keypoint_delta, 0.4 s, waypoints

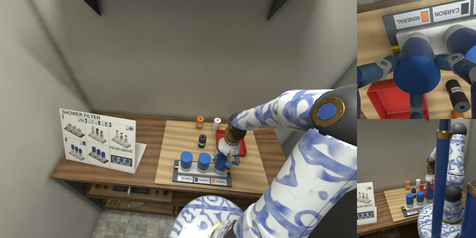R 209 655 358, 0 100 0, -70 0 72, 50, tips 0 -33 147, 30 17 147, -29 16 146. Base. Head 5 47. Camera 820, 0 73 68, 100 0 0

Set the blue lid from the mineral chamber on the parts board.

R499496500505500559491500443t500516495i483488493m517490494 B500500500
